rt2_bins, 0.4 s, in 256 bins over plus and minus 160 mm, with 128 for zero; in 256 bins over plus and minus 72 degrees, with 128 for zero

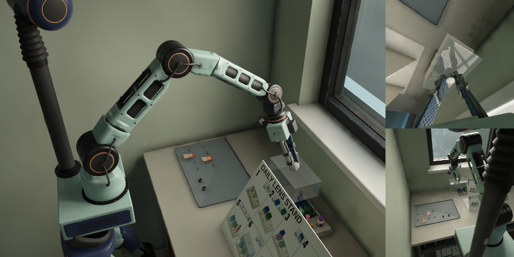R 681 -44 191, 28 -27 -92, 69 73 0, 25. Base. Camera 63 -978 1110, 22 79 -58, 96 -29 -4

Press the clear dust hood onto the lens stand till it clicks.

0 131 59 113 127 128 129 228 128 128 128
